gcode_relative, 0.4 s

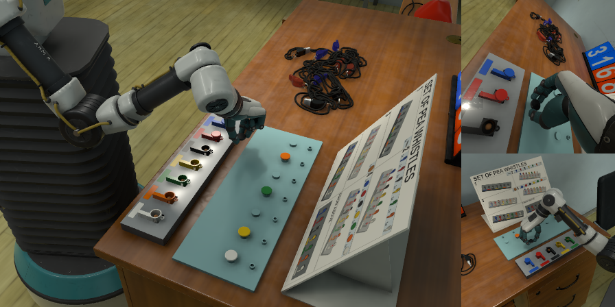R 544 -181 63, 4 4 -100, 56 83 5, 18, tips 15 29 124, 24 62 125, 7 63 126, -10 41 61, -21 40 56. Camera 570 -971 701, -5 75 -66, 100 7 0

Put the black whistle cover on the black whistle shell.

G91 G1 X-62.3 Y-17.0 Z-2.8 A0.1 B-0.1 C9.1 S3.0
